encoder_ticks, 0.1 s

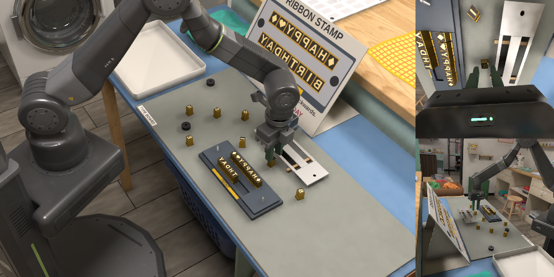R joints 50 53 74 0 52 55, 378 -480 61, 0 0 -100, 96 -27 0, 26. Torso joints 445. Base. Camera -471 -849 1072, 57 39 -72, 56 -83 -1
2617,2653,2891,2049,2645,2679,26,445,0,0,2048

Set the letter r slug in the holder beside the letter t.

2616,2666,2894,2049,2630,2679,26,445,0,0,2048
